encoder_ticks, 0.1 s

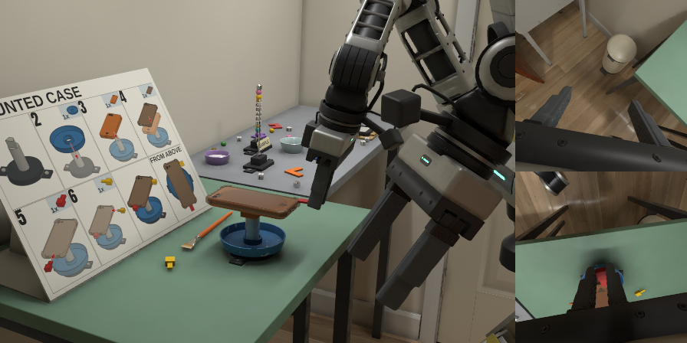R joints 149 11 -123 108 -48 67 95, 369 -35 919, 20 -8 -98, 39 92 0, 15. L joints 101 81 -55 123 -87 105 46, 370 351 1000, 53 5 -85, 9 -100 0, 82. Torso joints 223. Base. Camera 504 858 1265, -4 -95 -32, -100 4 2
3744,2171,647,3282,1502,2806,3133,15,3199,2969,1420,3452,1060,3247,2571,82,223,0,0,2048

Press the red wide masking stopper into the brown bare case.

3712,2180,649,3293,1468,2812,3208,11,3198,2971,1420,3453,1060,3245,2571,82,224,0,0,2048
